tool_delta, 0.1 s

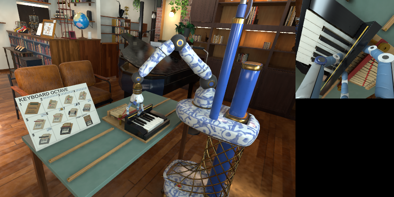R -36 540 1027, 3 100 1, -81 2 58, 69, tips 0 -13 146, 49 28 146, -49 28 146. Base. Camera 650, 3 38 92, 100 -8 0

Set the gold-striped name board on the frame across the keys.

R500497478500500500499t500499500i500500500m500500500 B500500500
